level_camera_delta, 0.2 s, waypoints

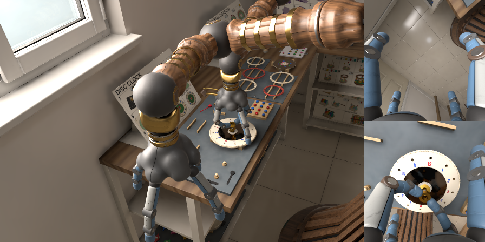R 115 799 1030, 0 100 0, 91 0 41, 21, tips 0 -19 162, 129 0 171, 0 21 162, -116 0 176. L -80 577 488, 0 100 0, 48 0 88, 195, tips 0 110 179, 110 0 179, 0 -110 179, -110 0 179. Camera 867, -7 59 80, 99 11 0

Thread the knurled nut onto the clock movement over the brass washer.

R499507499500479500485t500504497i500500500m500494496r500500500 L500500500
